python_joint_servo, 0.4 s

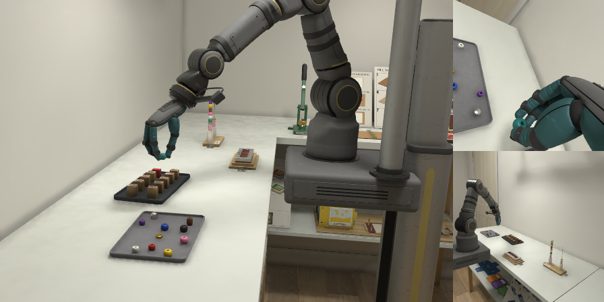R joints -28 16 8 112 -3 15 0, 438 295 931, 0 1 -100, 79 61 1, 9, tips 13 27 105, 20 50 106, 6 48 105. Torso joints 517. Base. Camera 181 1262 1174, 12 -97 -23, -99 -13 3
arm.servo_j([-0.491, 0.280, 0.148, 1.946, -0.046, 0.265, -0.001])
arm.gripper.move(0.009)
arm.move_thumb(0.013, 0.027, 0.105)
arm.move_index(0.020, 0.050, 0.106)
arm.move_middle(0.006, 0.048, 0.105)
torso.move(0.517)
base.move(0.000, 0.000, 0.000)

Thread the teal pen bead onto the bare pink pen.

arm.servo_j([-0.276, 0.108, 0.131, 1.902, 0.108, 0.492, -0.176])
arm.gripper.move(0.000)
arm.move_thumb(0.013, 0.030, 0.104)
arm.move_index(0.020, 0.047, 0.105)
